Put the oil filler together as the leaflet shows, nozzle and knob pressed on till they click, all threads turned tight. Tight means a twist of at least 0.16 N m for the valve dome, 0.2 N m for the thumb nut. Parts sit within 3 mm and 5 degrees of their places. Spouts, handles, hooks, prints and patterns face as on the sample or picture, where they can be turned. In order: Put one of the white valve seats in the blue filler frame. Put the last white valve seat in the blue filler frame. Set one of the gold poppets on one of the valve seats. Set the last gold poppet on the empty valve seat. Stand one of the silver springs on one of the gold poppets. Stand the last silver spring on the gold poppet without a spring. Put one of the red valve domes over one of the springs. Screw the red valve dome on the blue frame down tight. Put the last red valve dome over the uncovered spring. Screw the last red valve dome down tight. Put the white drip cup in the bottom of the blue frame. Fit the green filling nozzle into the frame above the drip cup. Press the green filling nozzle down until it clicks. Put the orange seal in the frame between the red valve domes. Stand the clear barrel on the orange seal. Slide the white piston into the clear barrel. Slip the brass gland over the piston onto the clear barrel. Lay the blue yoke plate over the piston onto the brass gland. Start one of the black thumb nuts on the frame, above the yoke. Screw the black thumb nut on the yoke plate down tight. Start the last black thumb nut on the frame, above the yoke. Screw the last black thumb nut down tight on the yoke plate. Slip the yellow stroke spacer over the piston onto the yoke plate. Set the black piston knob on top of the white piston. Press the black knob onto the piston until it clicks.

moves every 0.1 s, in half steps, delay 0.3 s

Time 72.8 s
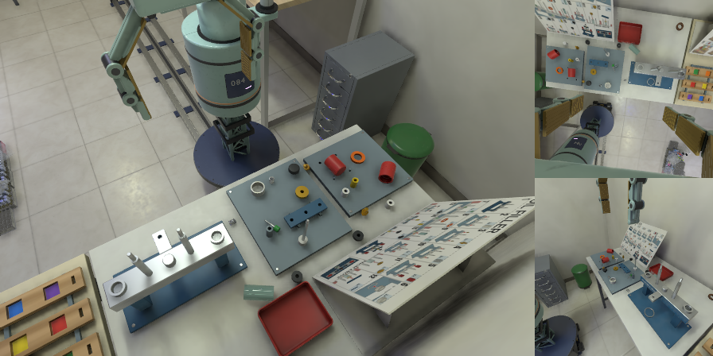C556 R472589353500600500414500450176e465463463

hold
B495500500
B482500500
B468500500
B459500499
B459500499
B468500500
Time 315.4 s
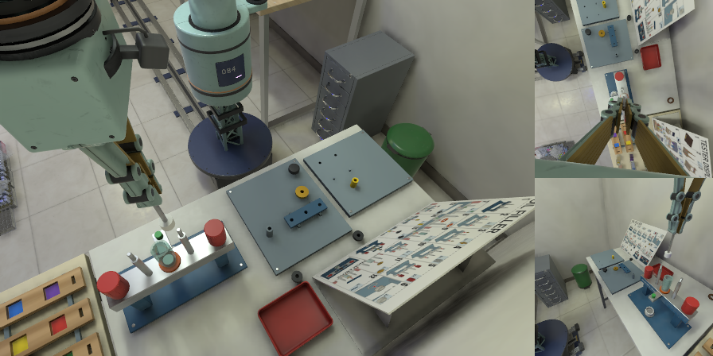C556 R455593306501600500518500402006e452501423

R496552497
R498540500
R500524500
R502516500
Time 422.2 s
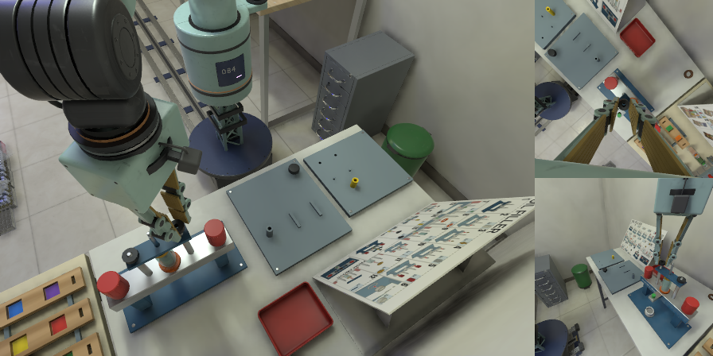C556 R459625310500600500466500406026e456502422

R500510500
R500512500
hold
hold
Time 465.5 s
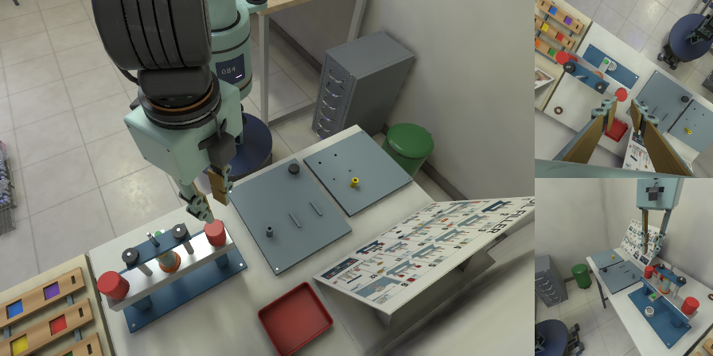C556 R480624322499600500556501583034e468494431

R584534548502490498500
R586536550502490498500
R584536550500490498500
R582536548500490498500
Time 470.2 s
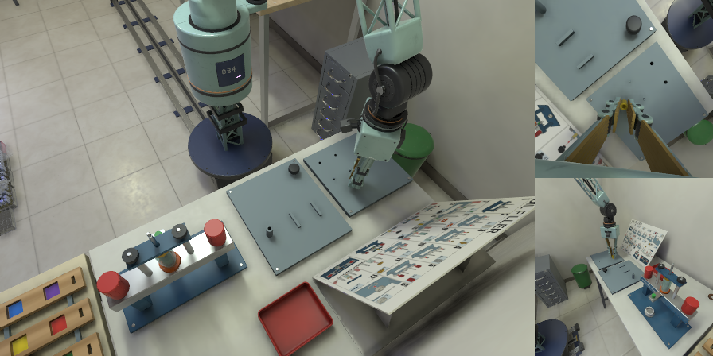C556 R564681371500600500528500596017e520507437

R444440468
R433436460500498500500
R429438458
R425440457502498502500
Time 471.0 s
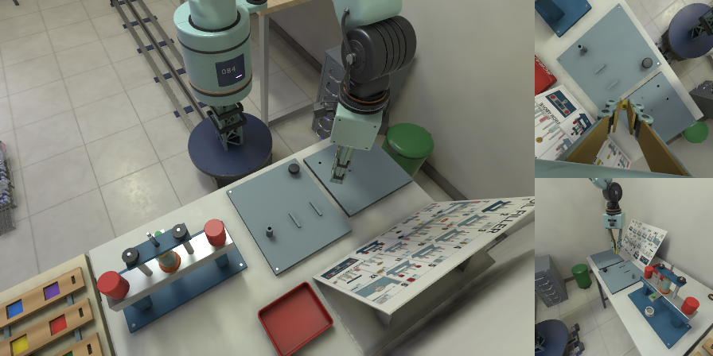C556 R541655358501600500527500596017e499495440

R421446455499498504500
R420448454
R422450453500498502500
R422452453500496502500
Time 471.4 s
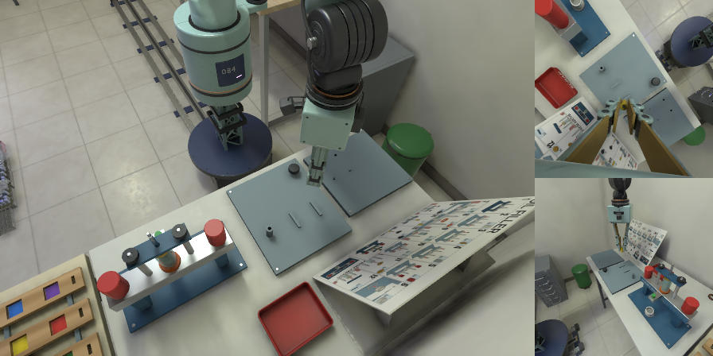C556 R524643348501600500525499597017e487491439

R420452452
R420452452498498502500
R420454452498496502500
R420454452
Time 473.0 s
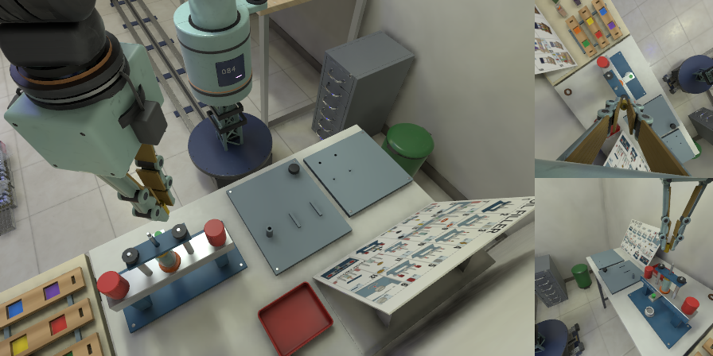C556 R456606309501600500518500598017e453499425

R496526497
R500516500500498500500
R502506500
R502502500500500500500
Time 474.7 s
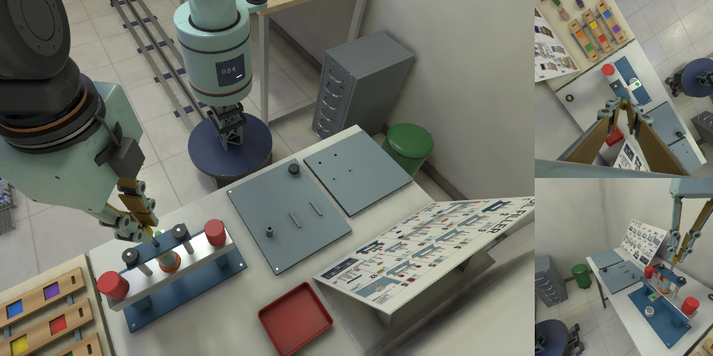C556 R450615304500600500517500598017e451505419

R500512502
R500512500
R500510500
R500512500
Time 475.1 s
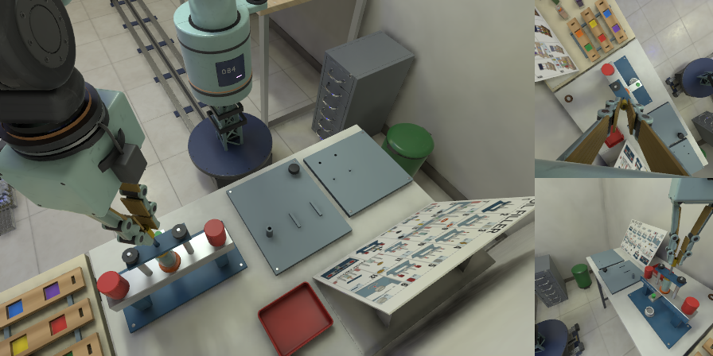C556 R450617304500600500517500598017e450505419

R500512500
R500510500
R500510500
R500510500
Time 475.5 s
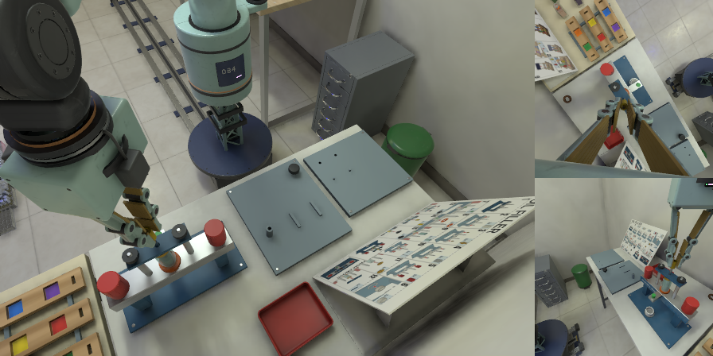C556 R450619304500600500517500598017e450506418

R500512500
R500512500
R500512500
R500510500
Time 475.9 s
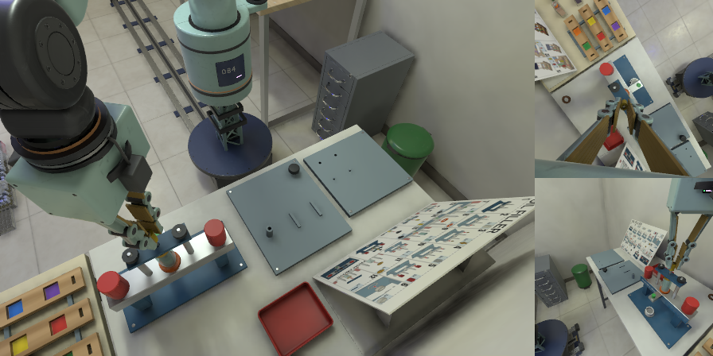C556 R450622304500600500517500598017e450506418

R500510500
R500510500
R500512500
R500510500
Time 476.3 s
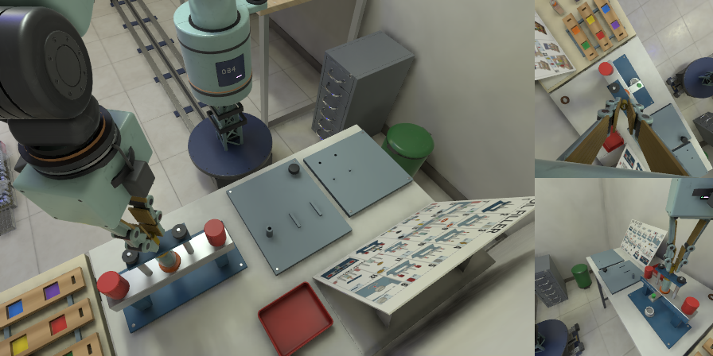C556 R450624304500600500517500598017e450507417

R500510500
R500506500
hold
hold
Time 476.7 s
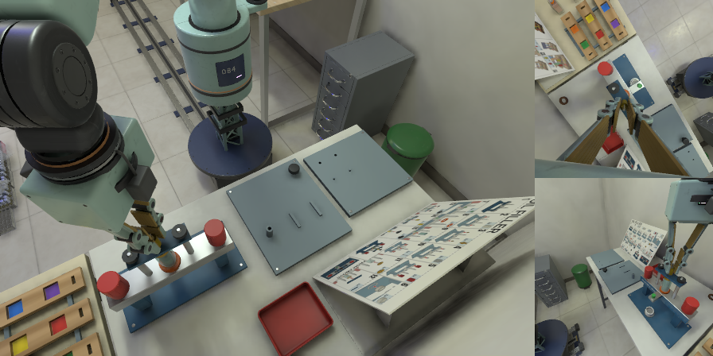C556 R450627304500600500517500598017e450508417

R500502500500500500511
hold
hold
hold
hold
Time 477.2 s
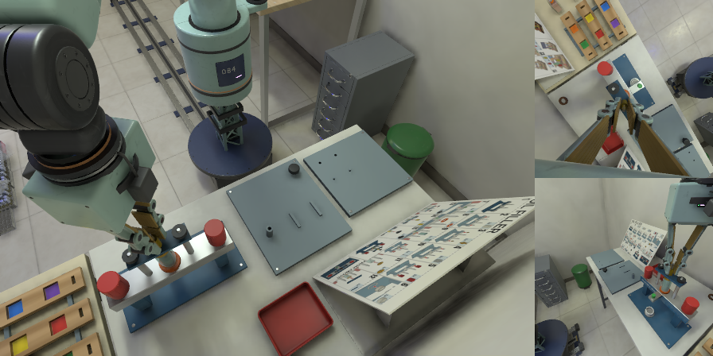C556 R450627304500600500517500598018e450508417

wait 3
R500494500500500500524
R500486500
R500474500
R502464500
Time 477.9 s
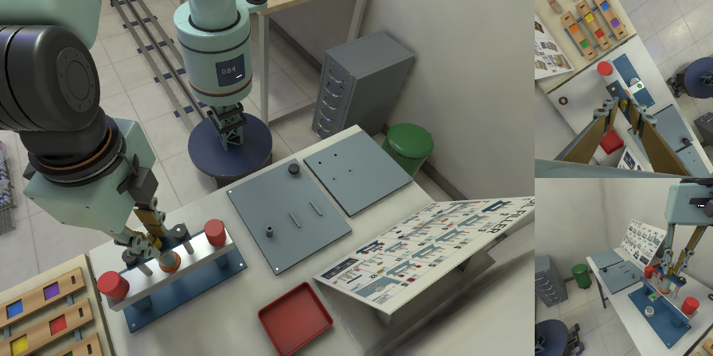C556 R450628304500600500517500598028e450507417

R505454505
R511452512
R521460523
R533470537
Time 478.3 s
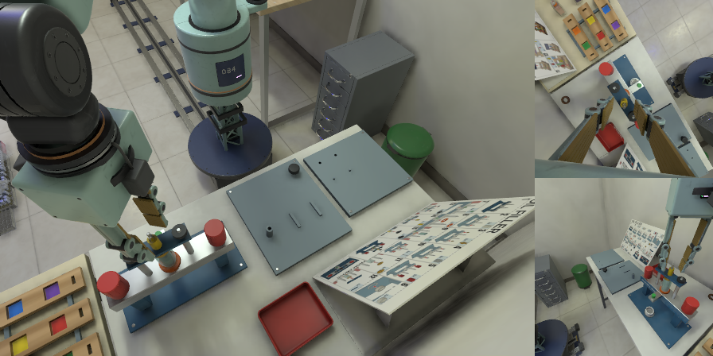C556 R450621304500600500517500598052e451505419

R547486553
R556500562
R565512570
R566520574
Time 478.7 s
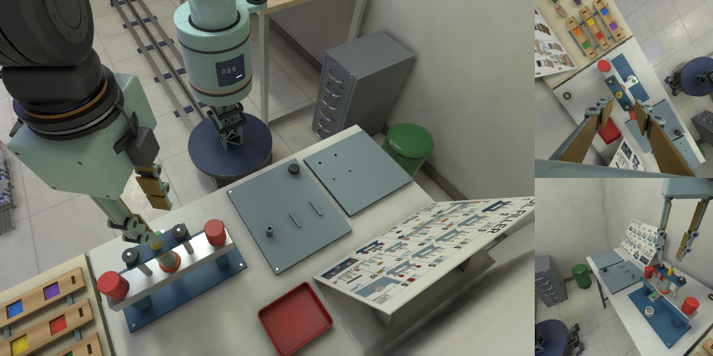C556 R456613310500600499518501598052e454497427

R566526574
R564532574
R563536571
R563538571
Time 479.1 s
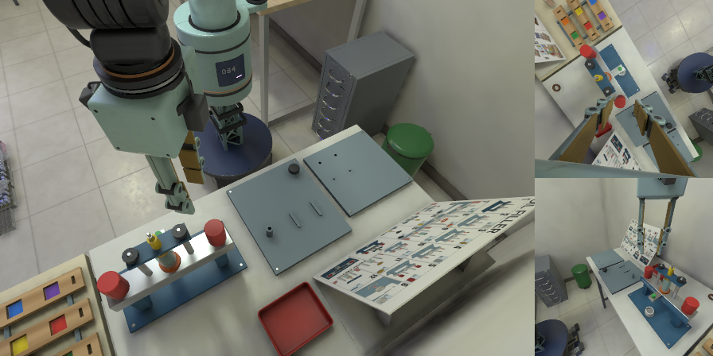C556 R470617326499600499518501598052e461488438

R563542569
R563544569
R561546569
R559548567
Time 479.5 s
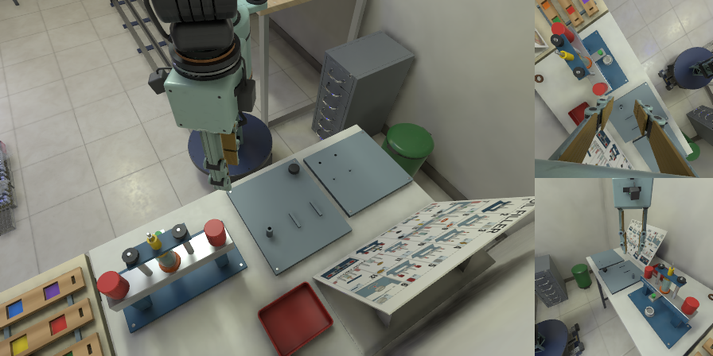C556 R484625342499600499518502598052e468483446

R560552565
R560554565
R556556564
R556560562
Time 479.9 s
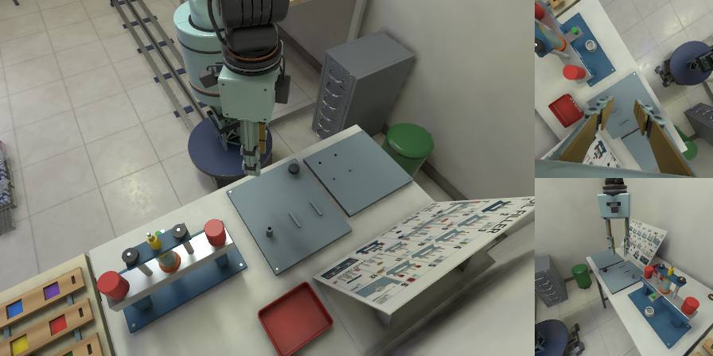C556 R497636357499600499517501598052e476481450

R554564560
R551568556
R542568548
R535568539
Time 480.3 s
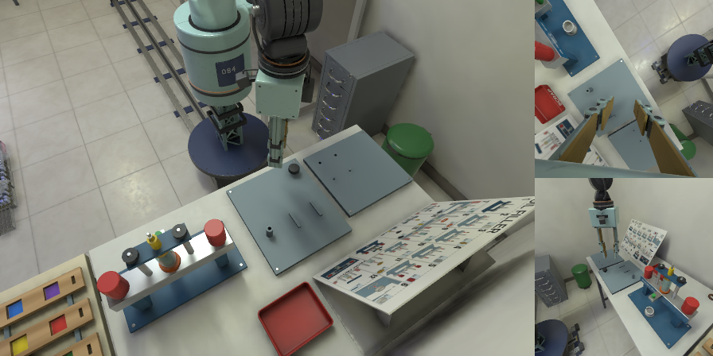C556 R510649371499600499517501598052e484482451

R524562528
R516558518
R507548509
R502536502
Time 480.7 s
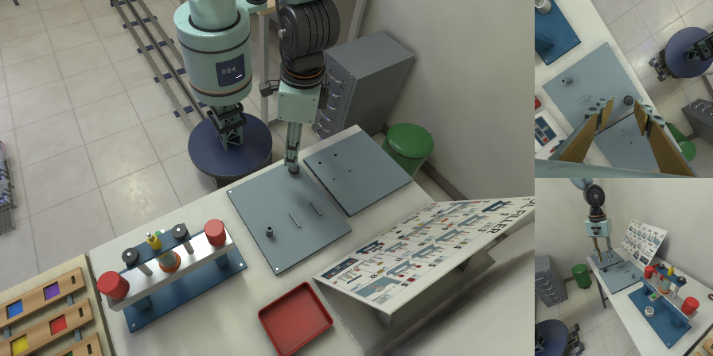C556 R518662380499600499517501598052e490485448

R500524500
R500516500
hold
R500502500
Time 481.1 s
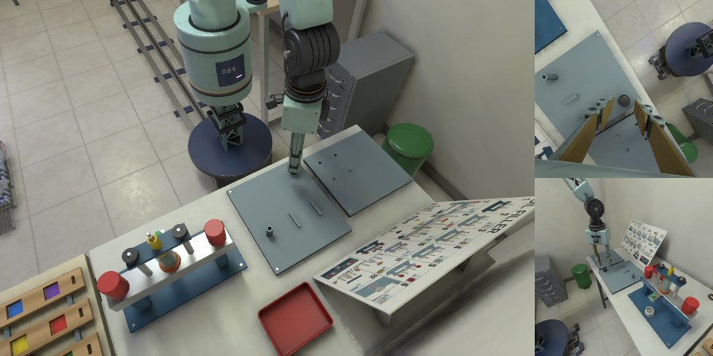C556 R521674383500600500517500598052e494491442

hold
hold
R500508500
R502514502
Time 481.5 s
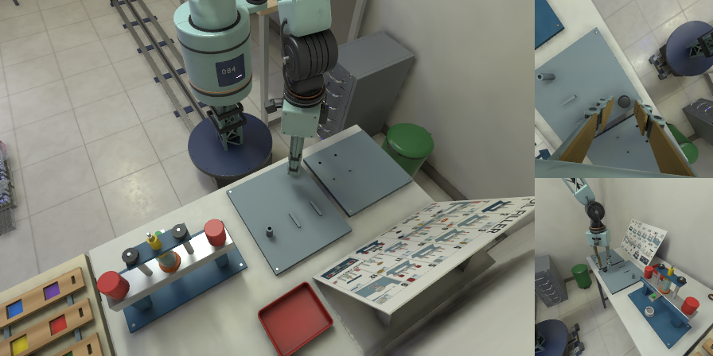C556 R521675383500600500517500598052e495492442

R502524500
R500528500
R500524500
R500514500
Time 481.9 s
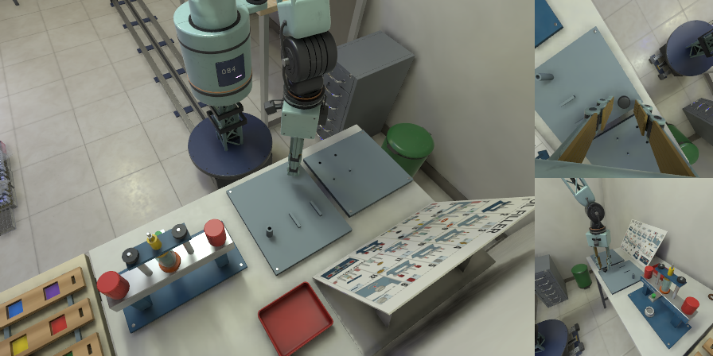C556 R521677383500600500517500598052e495493441

R500506500
R500502500
hold
hold
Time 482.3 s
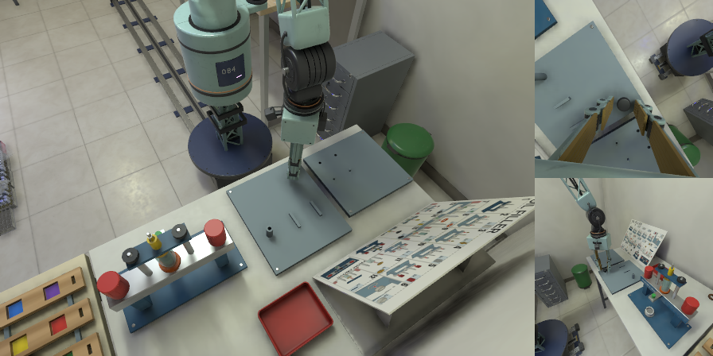C556 R521682383500600500517500598052e497496438

R500500500500500500476
hold
hold
hold
hold
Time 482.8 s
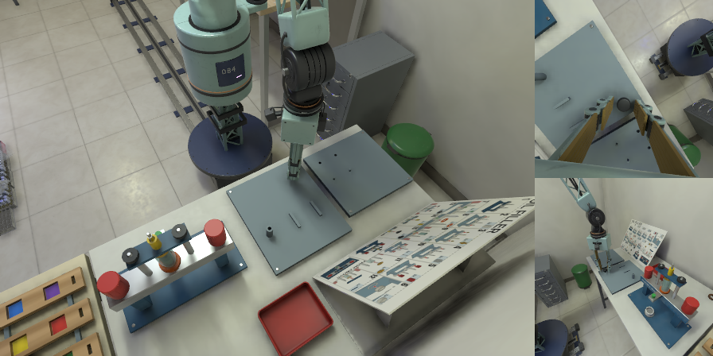C556 R521682383500600500517500598049e497496438

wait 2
R500494500500500500493
R500486500500500500504
R498472498
R493460493
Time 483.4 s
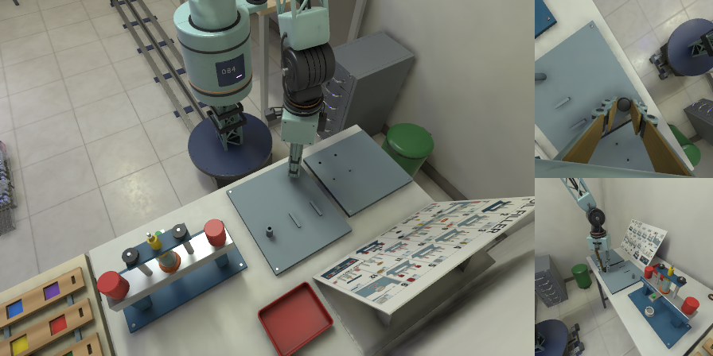C556 R521682383500600500517500598032e497496438

R483446479
R470436468
R460432456
R453428447
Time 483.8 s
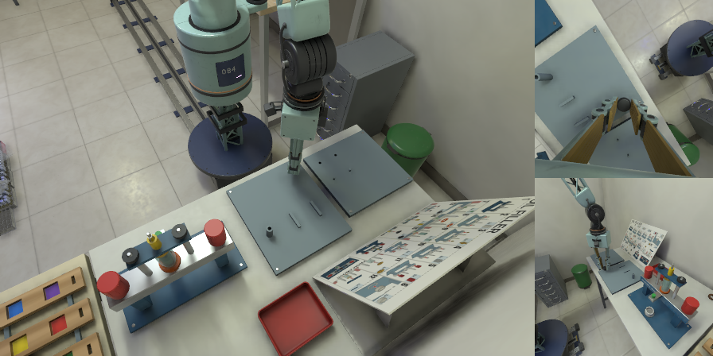C556 R520676382500600499517500598032e495492441

R448430440
R444432438
R444434438
R442436437
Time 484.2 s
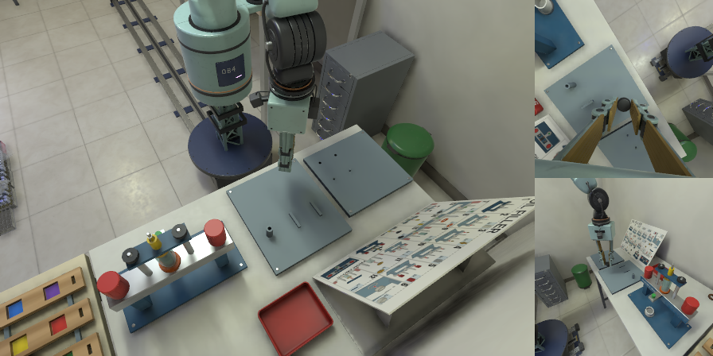C556 R510659372501600500517500598032e483486445

R442438437
R442440435
R443440433
R441442433
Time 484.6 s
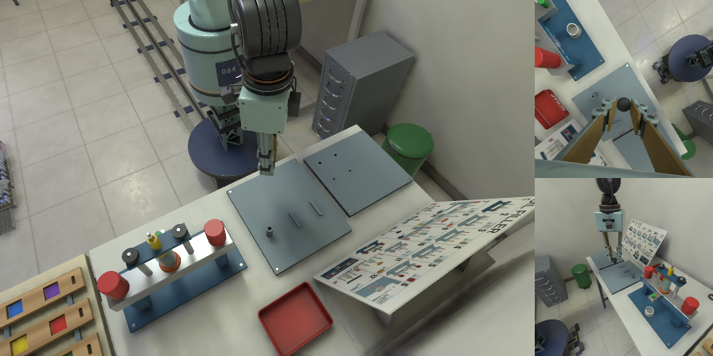C556 R498644358501600501517499598032e474484445

R439442433
R439444433
R439446431
R439448431
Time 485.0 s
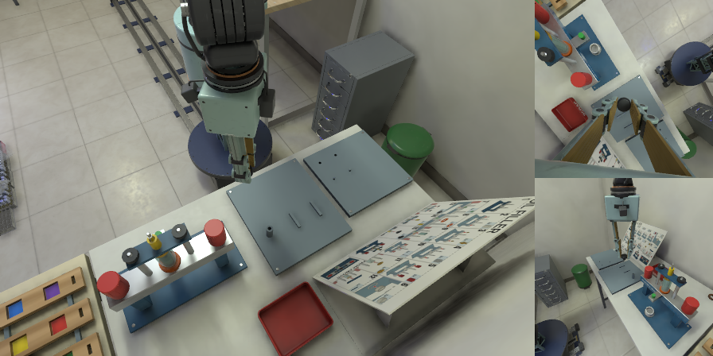C556 R487632345501600501517499598032e469484443

R439448431
R439450431
R437454429
R439460431
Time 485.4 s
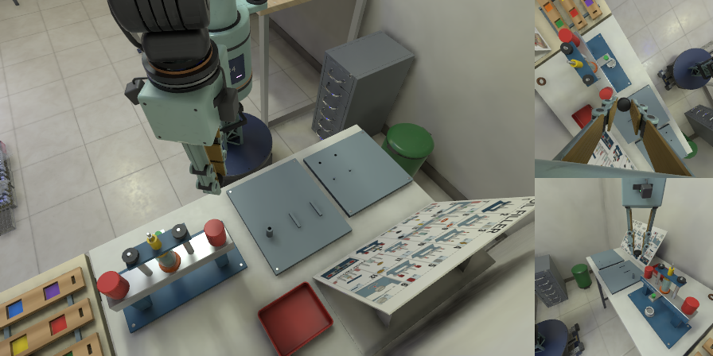C556 R473620331501600501517499598032e462488438

R446468438
R451478445
R460490454
R467502463
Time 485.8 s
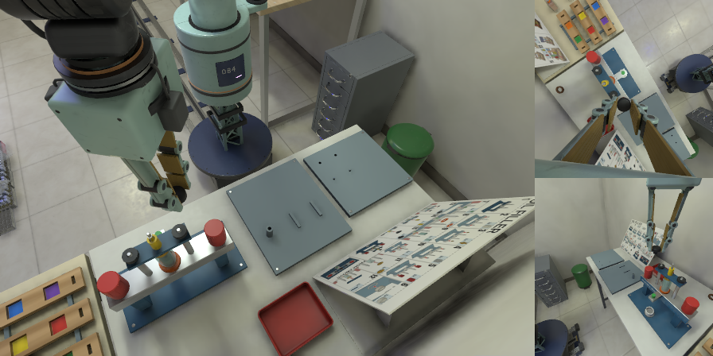C556 R459608314501600501517499598032e454497427

R479518475
R490530486
R499526494
R500516498
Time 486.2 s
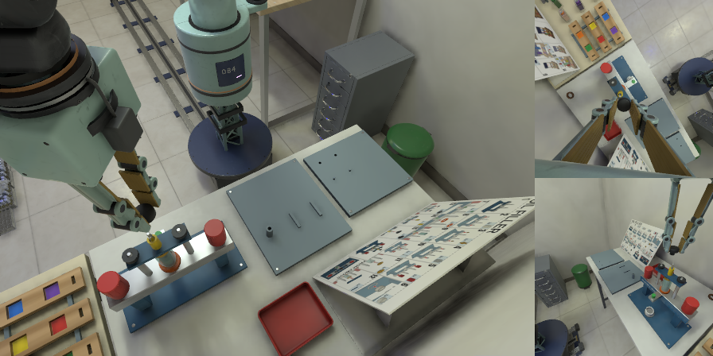C556 R450606305501600501518499598032e450503421

hold
hold
R500500502
hold
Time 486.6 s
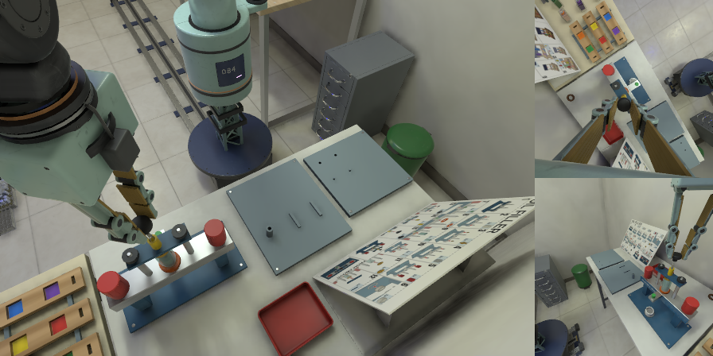C556 R450611304500600500517500598032e451504420

hold
hold
R500502500
R502506498
